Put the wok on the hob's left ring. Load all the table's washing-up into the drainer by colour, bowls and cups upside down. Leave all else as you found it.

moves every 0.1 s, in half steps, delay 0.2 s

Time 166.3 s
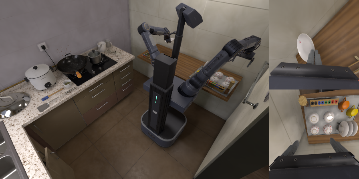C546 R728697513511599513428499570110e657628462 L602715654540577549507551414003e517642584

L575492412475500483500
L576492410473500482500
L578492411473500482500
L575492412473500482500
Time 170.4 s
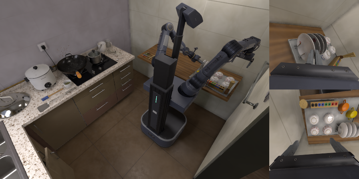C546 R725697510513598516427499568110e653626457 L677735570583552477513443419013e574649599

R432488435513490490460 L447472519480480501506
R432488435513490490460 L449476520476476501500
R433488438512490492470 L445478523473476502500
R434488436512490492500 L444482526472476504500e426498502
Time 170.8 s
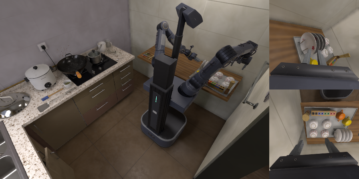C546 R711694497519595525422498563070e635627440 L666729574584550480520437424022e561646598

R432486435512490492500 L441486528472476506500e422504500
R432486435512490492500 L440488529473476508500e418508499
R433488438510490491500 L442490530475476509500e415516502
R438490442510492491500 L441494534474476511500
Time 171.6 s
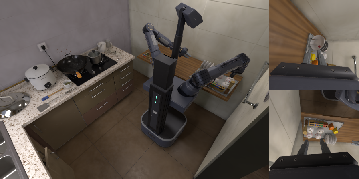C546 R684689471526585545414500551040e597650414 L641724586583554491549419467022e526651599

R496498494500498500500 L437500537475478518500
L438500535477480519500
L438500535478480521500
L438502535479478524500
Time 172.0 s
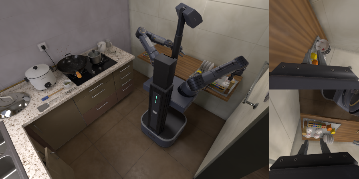C546 R679689467527584548413500549040e592655412 L628724594577563494563423492022e510658595

L438504535481478525500
L433506535483478525500
L436506534486478524500
L438508535487478527500
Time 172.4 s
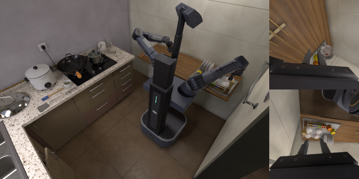C546 R679689467527584548413500549040e592655412 L614724602566575495574435514022e502657588

L436512534486478529500
L439516531489478528500
L437518532489478528500
L442522530491478527500
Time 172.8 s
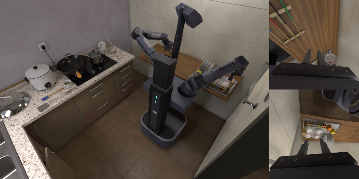C546 R679689467527584547413500549040e592655412 L600726610551586496582453533022e502652582

L442526530492476529500
L445532527494476530500
L451538525496476531500
L459546520499478530500
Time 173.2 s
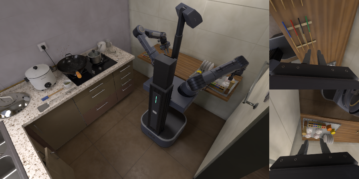C546 R679689467527584547413500549040e592655412 L587731617533594497582473550022e507646579

R500500500 L465548518499478528500
L473548513500478526500
L482546508501480524500e522520541
L491544501502486516500
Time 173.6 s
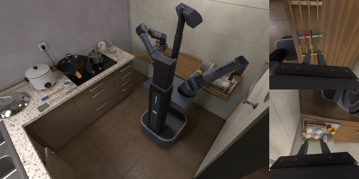C546 R679689467527584547413500549040e592655412 L577740621512599499576491564022e513644584

L496542498501492509500
L500524500
L500508500
hold
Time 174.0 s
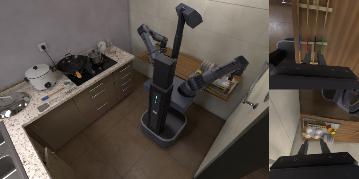C546 R679689467527584547413500549040e592655412 L575750622500600500569500572022e517649592

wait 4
R501500498
hold
hold
hold
L502512501
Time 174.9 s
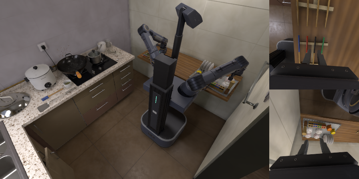C546 R679689467527584547413500549040e592655412 L575751622500600500569500572022e517649592

L504524502501498498500
L503532499
L501534498
L500528500
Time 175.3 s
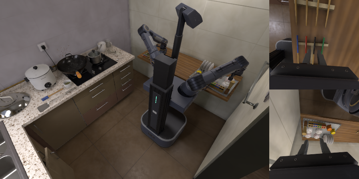C546 R679689467527584547413500549040e592655412 L575755623500600500568500573022e517651594

L500522500
L501512498
hold
hold
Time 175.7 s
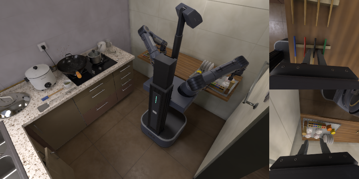C546 R679689467527584547413500549040e592655412 L575761622500600500568500573022e518655598

L500498500502500501478
hold
hold
L500500500
hold
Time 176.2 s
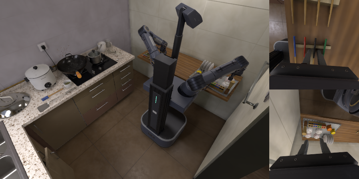C546 R679689467527584547413500549040e592655412 L575761622500600501568499573015e518655598

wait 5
L502500501
hold
hold
L500500500
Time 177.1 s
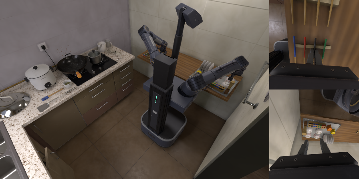C546 R679689467527584547413500549040e592655412 L575761623500600501568499573004e518655598

hold
L500496500
L500472500500502500500
L502440501501506498500e490468466
L507414499507514494500e490452446
L516400498512524492500e494442430
L531398498515528491500e503444430
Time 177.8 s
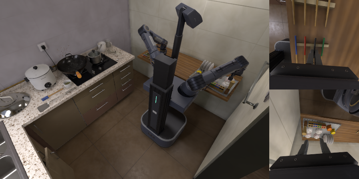C546 R679689467527584547413500549040e592655412 L576755623501600501570499572004e518651594

L549400496515530489500e511454437
L568408493515532489500
L583424489514532488500
L599440487514532486500
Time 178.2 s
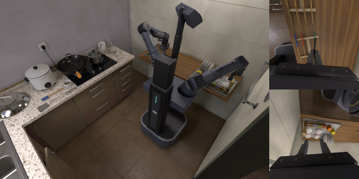C546 R679689467527584547413500549040e592655412 L581736623508599509580488558004e518639580

L606458485516530487500
L612470481515530489500
L610478474514530488500
L607480460516532487500e538518548
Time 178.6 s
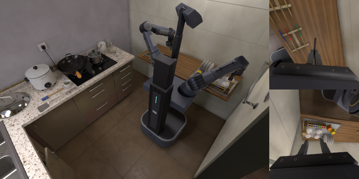C546 R679689467527584547413500549040e592655412 L602719619521596518591474533004e522638580

R500500500 L600482446516532487500e542514539
L594484435516530487500e545506527
L586486427516530487500e547502517
L573486428520528484500e541496506
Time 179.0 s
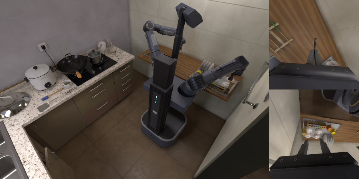C546 R679689467527584547413500549040e592655412 L625715611533591523593464508004e531641591

L562488435522524483500
L555488434525524482500
L555488430525526482500
L551490430525524482500e543496501
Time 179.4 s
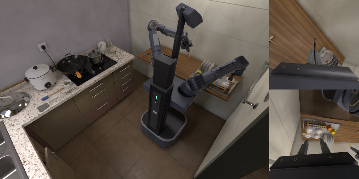C546 R679689467527584547413500549040e592655412 L642712596548583527588455483004e540641592

L550490427523524481500e550502505
L547490429523524481500e553504507
L545490423525526482500e562506506
L543490423525524482500e569510507
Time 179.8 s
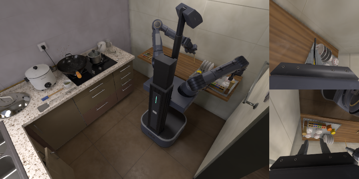C546 R679689467527584547413500549040e592655412 L653710581564571531576450459004e550639592

L541490422525524480500e576514505
L539490421525524480500
L539490421525524482500
L540490419525526482500
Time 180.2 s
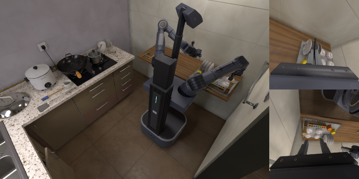C546 R679689467527584547413500549040e592655412 L663708564578555530559450437004e565641593

L538490418525526482500
L537490420523524481500
L538492418525524482500
L539494421525524482500
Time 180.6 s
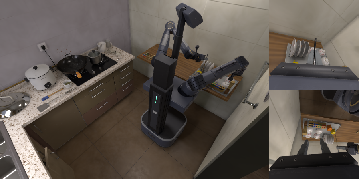C546 R679689467527584547413500549040e592655412 L671706546589539523539457419004e582645590

L540492419525526482500
L540494419525524482500
L539496421523524481500
L541498422523526481500
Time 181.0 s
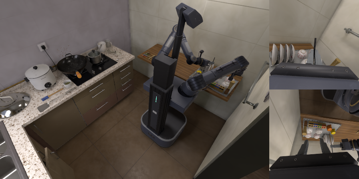C546 R680689467527584547413500549040e592655412 L680705528597523511518469407004e598650583

L543498423525526482500
L543500423525524482500
L544502425522522483500
L547506429516518487500
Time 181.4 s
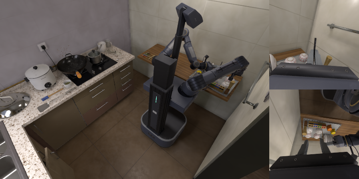C546 R680689467527584547413500549040e592655412 L690704511600509496497486401004e610655574

L548508437509510493500
L546510447506506496500
L535510463
L518506482
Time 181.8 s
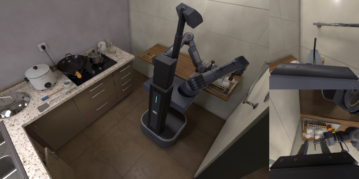C546 R680689467527584547413500549040e592655412 L699706497599501484484499401004e620661565

L504500495e503498488
hold
hold
hold
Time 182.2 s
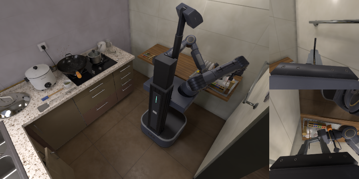C546 R680689467527584547413500549040e592655412 L706707490598500483483501402004e623664560

hold
L497498503
L497496503
hold
hold
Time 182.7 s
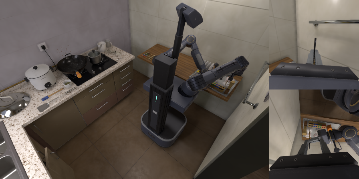C546 R680689467527584548413500549040e592655412 L705707490598500483483501402004e623664560

hold
L497508501
L497518501
L499526502498500499500
L500528500
